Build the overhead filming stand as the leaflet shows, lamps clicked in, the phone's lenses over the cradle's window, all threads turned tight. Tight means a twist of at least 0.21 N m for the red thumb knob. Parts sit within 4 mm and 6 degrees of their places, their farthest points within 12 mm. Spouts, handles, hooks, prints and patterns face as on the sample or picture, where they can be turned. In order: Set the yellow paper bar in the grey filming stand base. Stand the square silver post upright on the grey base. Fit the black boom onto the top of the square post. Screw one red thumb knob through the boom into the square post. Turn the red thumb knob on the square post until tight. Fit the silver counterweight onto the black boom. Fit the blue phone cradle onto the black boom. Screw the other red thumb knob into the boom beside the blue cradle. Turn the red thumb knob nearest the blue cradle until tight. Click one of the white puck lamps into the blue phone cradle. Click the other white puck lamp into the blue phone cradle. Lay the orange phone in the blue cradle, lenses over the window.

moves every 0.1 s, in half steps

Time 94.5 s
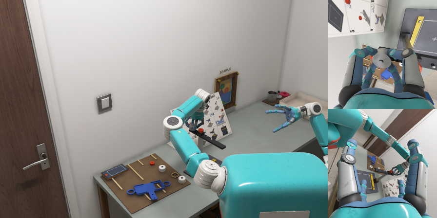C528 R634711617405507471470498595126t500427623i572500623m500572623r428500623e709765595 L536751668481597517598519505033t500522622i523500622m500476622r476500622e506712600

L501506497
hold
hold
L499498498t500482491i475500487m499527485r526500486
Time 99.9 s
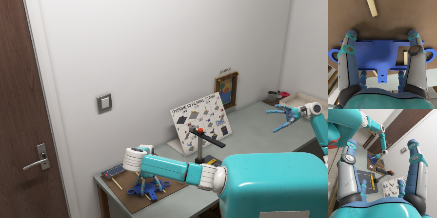C528 R634711617405507471470498595126t500427623i572500623m500572623r428500623e709765595 L473806606503599489544509589126t500573623i573500623m500428623r427500623e463720548

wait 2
Lt500495500i495500500m500504500r504500500
Lm500505500r505500500
L499500498
Lt500496500i496500500m500503500r504500500
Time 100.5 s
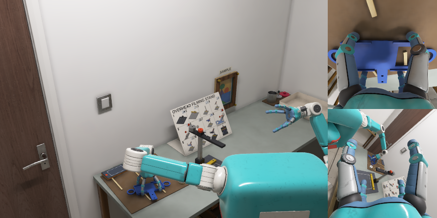C528 R634711617405507471470498595126t500427623i572500623m500572623r428500623e709765595 L473806606503599489544508589122t500569623i566500624m500434624r434500624e463720548

Lt500496500i496500499m500504499r504500499
Lt500495501i496500500r504500500
Lt500495501i496500500m500504500r504500500
Lt500495500i501500500m500499500r505500500
Lt500495500r505500500
Lt500499501i497500501m500503501r501500501
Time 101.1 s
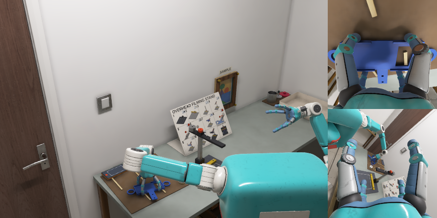C528 R634711617405507471470498595126t500427623i572500623m500572623r428500623e709765595 L473807606504599489544508589117t500565623i566500623m500435623r438500623e463720548

Lt500483503i473500502m500528502r525500502
Lt500466501i449500495m500551494r549500494
L502486499501502502500t500454495i436500484m500563483r563500482
L504462500503506503500m500562483
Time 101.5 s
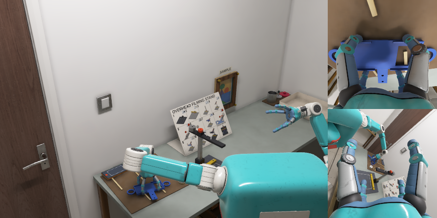C528 R634711617405507471470498595126t500427623i572500623m500572623r428500623e709765595 L473806606503599489545508589108t500562624i561500624m500440624r441500624e463719548

L509446500509514505500
L516450501514522507500
L521460503517528508500
L526462504518532510500
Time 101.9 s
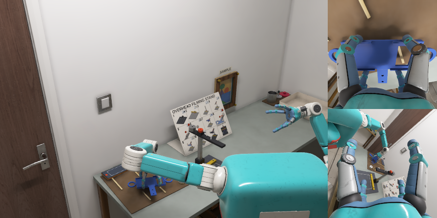C528 R634711617405507471470498595126t500427623i572500623m500572623r428500623e709765595 L476796607497600499557503582108t500562624i561500624m500440624r441500624e463714542

L531460506518532510500
L535460504515532509500
L537462505512534508500
L541462508510534508500
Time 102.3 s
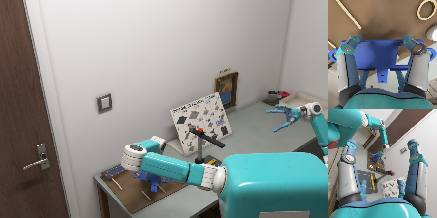C528 R634711617405507471470498595126t500427623i572500623m500572623r428500623e709765595 L483788608491599512576499565108t500562624i561500624m500440624r441500624e464710538

L543462507509534509500
L543462507508536507500
L545462508505536506500
L546462510502536505500
